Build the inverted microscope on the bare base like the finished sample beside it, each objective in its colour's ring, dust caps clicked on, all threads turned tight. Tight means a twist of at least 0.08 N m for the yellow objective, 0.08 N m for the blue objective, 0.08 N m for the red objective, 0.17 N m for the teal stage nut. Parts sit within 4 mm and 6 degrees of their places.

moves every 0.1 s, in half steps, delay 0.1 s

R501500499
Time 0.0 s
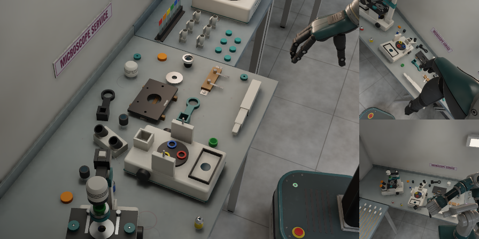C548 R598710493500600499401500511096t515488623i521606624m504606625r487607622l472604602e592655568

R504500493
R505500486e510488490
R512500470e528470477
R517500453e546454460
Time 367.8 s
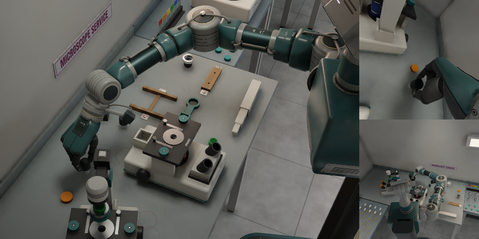C548 R452777463499600501440500420011t515528624i515565625m507544564r490542557l478541552e531717531

R578410491507458507500e518458539
R587418489507456507500e521458536
R593426486506458505500
R597430484507460504500
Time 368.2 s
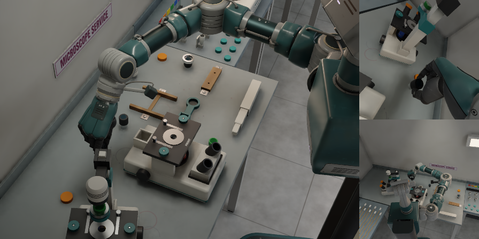C548 R466759461493600504464501407012t515528624i515565625m507545563r490542557l478542551e535708539

R600436484509460505500
R603440481509460505500
R606446481510460504500e516470518
R607450480510460504500e513466512
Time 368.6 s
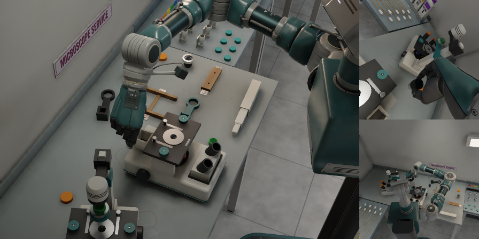C548 R485746458487599506490505401012t515528624i515565625m507545563r490542557l478542551e539702545

R610454480510460504500e510470507
R611462478511458502500e504474498
R614470478514456502500e498474490
R615480477516452504500e492474482
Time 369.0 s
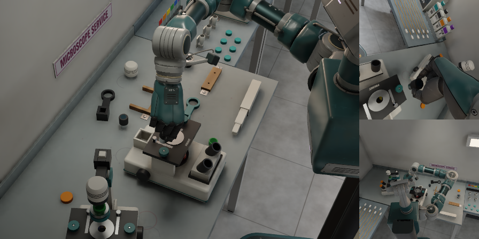C548 R507736454481598509518512402012t515528624i515565625m507545563r490542557l478542551e541696547

R614494478517446505500e488478478
R604512483520442505500
R587530489524442504500
R564550497526442502500
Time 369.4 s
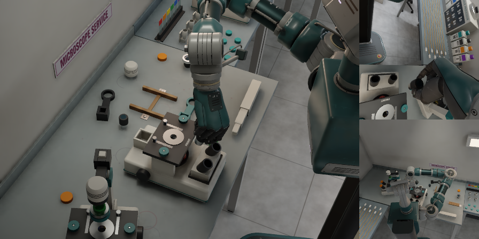C548 R529735450473595512551525418012t515528624i515565625m507545563r490542557l478542551e539691542

R543566504526444502500
R523572508523450502500e473526461
R507572510518458501500e479526469
R497560509514472500500e485526481
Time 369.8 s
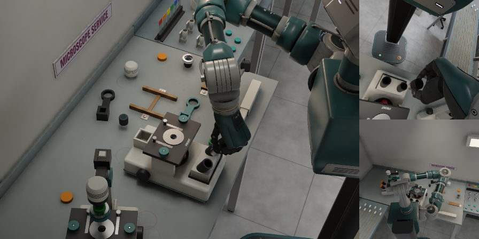C548 R538747451465592517577538448012t515528624i515565625m507545563r490542557l478542551e533694533

R493542507508484500500e493520493
R494524503e499508499
Re500506503
hold
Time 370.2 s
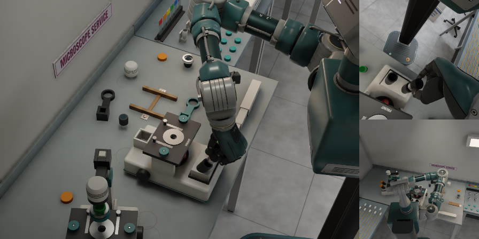C548 R537756453463591518583541463012t515528624i515565625m507545563r490542557l478542551e531697530

hold
hold
R503502497
R501506496499500501500
R498508496
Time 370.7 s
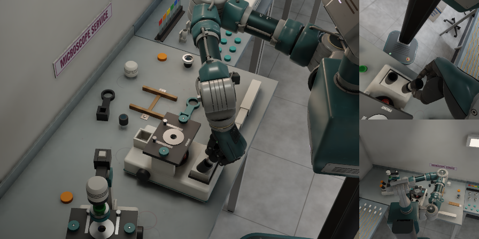C548 R536757453463591518583541462012t515528624i515565625m507545563r490542557l478542551e531698530

R497508497
R499506499
R500506500
R500504500
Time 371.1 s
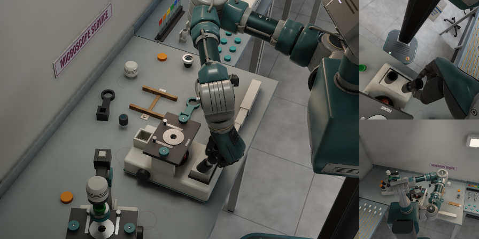C548 R536758453462591517583542462012t515528624i515565625m507545563r490542557l478542551e531699531

R500504497
R500504497
R499506499
R497508500
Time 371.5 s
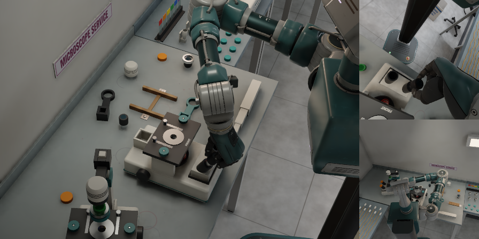C548 R535760453462591517583542462012t515528624i515565625m507545563r490542557l478542551e531700531

R497508500
R499508499
R499508499
R499510499
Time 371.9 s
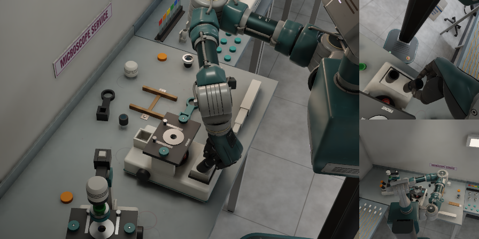C548 R535761453462591517583542462012t515528624i515565625m507545563r490542557l478542551e531701531

R497510500
R497508500
R497508500
R500506500
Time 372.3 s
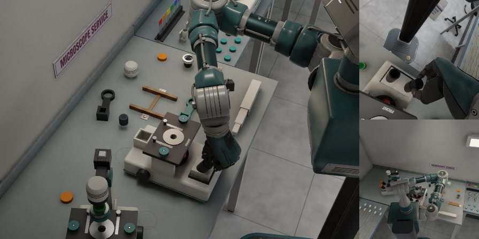C548 R534763454462591517583542462012t515528624i515565625m507545563r490542557l478542551e531702531

hold
R501498499
hold
hold
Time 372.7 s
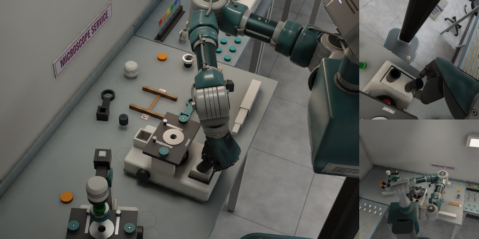C548 R534764454462591517583542462012t515528624i515565625m507545563r490542557l478542551e531703531

R503500497
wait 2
Rt500509498i501491498
Rt500501500i500499500
Rt500499500i500501500
Rt500499500i500501500
Rt500498500i500502500
Rt500498500
hold
Ri500501500m500499504r500499502l500499502
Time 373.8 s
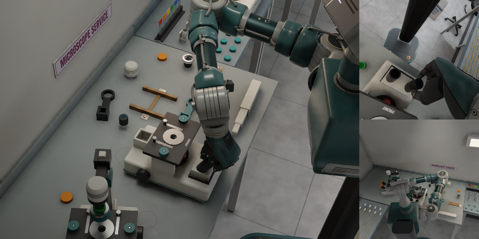C548 R534764454462591517583542462016t515525624i515568625m507545563r490542557l478542551e531703531

Rt500499500i500502500m500499506r500499504l500499503
R501500499m500500506r500499503
R503496497t500495500i500504500m500500506r500499506l501498504
R507488496i500504500m499500505
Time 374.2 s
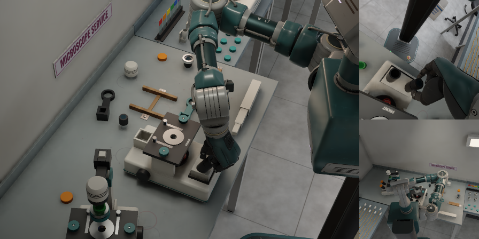C548 R534764454462591517583542462018t514524624i515570625m507544569r490541560l478540554e531703531

R514470494t500496500i500504500m499499503r500500504l501499503
R521452492500502500500m500500502r500500502
R520434497494512500500l500500502
R510418510486528498500r500500501
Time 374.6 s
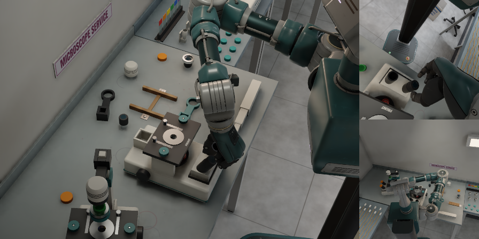C548 R536757453462591517582542461025t514520624i515575626m506543573r490540565l479539558e531700531

R491414530480544495500
R466422551476552494500e565486594
R444440562476554494500e574498597
R427456569479554494500
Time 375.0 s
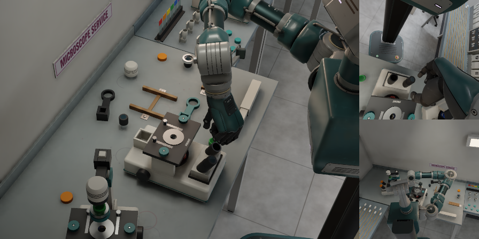C548 R533740460470594514567531433025t514519624i515575626m507543574r490540566l479539559e539695544

R417474570481550493500
R412490571484546493500
R410504569487542493500
R410514569489540495500e532518527
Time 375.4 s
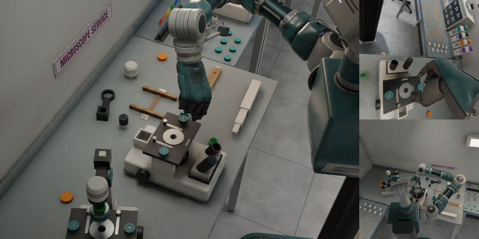C548 R516736476479597509541518410025t514519624i515575626m507543574r490540566l479539559e552699559

R411524568489540495500
R413532566490540496500
R416544563491538495500
R418552560493538493500
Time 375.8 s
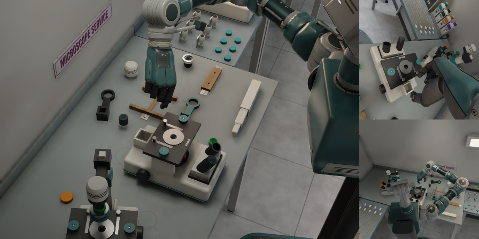C548 R498741490486599507514509401025t514519624i515575626m507543574r490540566l479539559e558703563

R424562557491540492500e503526503
R428570553493542493500e499524499
R436578550493542493500
R445586544494544492500
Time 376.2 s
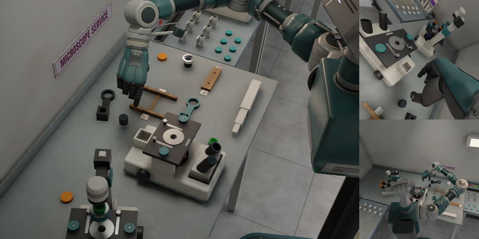C548 R483755503493600504486503401025t514519624i515575626m507543574r490540566l479539559e558709564

R454588537494542492500
R470582526496532493500
R483566515497520497500
R495544506500512500500e497512497
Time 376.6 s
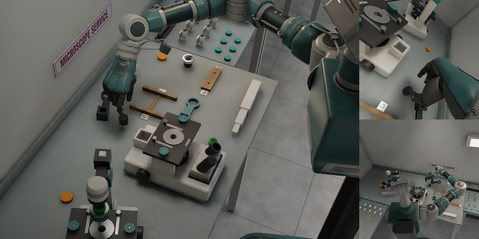C548 R474772510500600500462500408025t514519624i515575626m507543574r490540566l479539559e557716563

R499524499
R500508497
hold
hold
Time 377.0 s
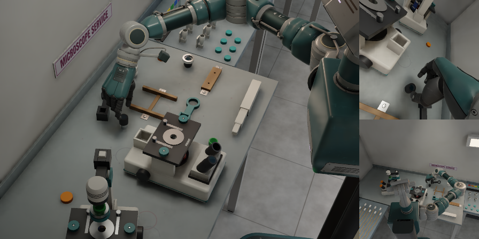C548 R474777511500600500458500409025t514519624i515575626m507543574r490540566l479539559e557718562

hold
R501508501
R500520503
R500536503
R499544501500498500500t501502500i500497500
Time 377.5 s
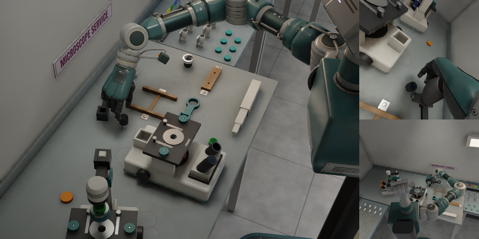C548 R473780512500600500458500409025t514519624i515575626m507543574r490540566l479539559e557719562

R500540500
R500526497t501507499i501492499m500500499r500500499l500500499
R503512497t500503500i500497500m500500501r499500500l500500501
Rt500504500i500495499m499500500l501500500
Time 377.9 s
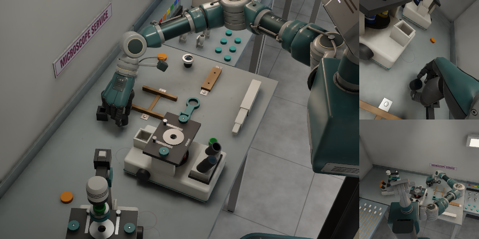C548 R473787512500600500459500409018t515524624i515570625m507543573r490540565l478539559e556722561

Rt500499501i500501500m500500501r500500501l501500501
Rt500502500i500497500m500501500r501500500l501500500
Rt501507499i501492499m500500498r500500498l500501498
Rt500504500i500497500m500500501r499500500l500501500
Rt500499500i500501500m500500501r500500501l500500501
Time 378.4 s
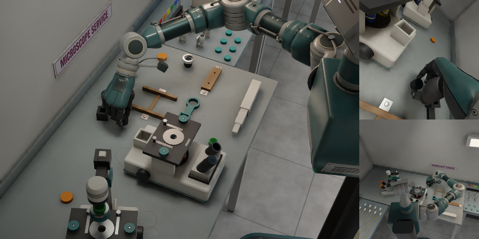C548 R473787512500600500459500409014t516526624i516566625m506544573r490540566l479539559e556723561

Rt500505499i500495499m500500499r501500500l500499500
Rt500512497i501487497m500500497r500500497l500500497
Rt501516496i502484496m500500497l501500497
Rm500500497r500500497l501501497
Rt501517495i502485495m500500497r500500497l501501498
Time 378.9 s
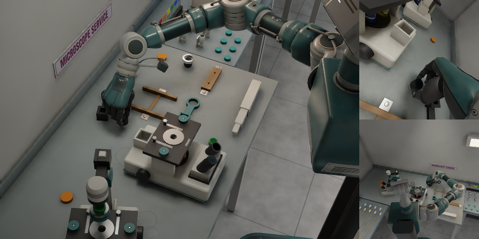C548 R473787512500600500459500409011t515528624i515565625m506543571r490540563l479539557e556723561

Rm500500497l500500498
Rm500500497r500500497l500500498
Rm500500497l500500498
R501490499m500500497r500501497l500501498
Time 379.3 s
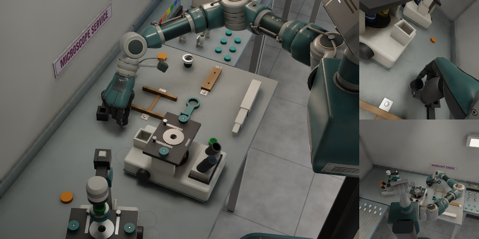C548 R473787512500600500459500409011t515528624i515565625m507544567r490540560l479540554e556723561

R503476497
R507454496501496501500t502516496i503484495m500501498r500501498l500501498
R514436488500492503500e507472510
R528420477502482504500e509466511
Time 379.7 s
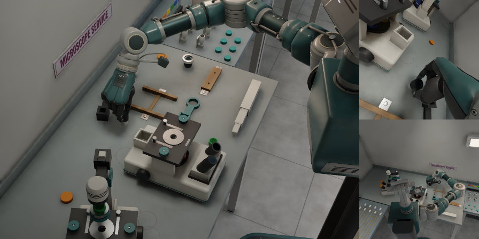C548 R474782512499600501461500408011t515528624i515565625m507544564r490541557l478541551e557721562

R540412463502472507500m500501499r499501499l500501500e509464511
R548410452503466508500
R554414443502464510500
R559420437502462510500
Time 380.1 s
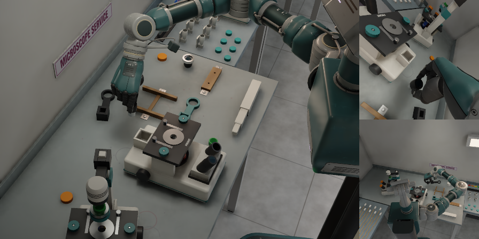C548 R481764504494600501479500402012t515528624i516565625m507545563r490542556l478542551e559714564

R563428436503460508500
R565432434505458510500
R567436432506456508500
R572440433506456508500e483472486
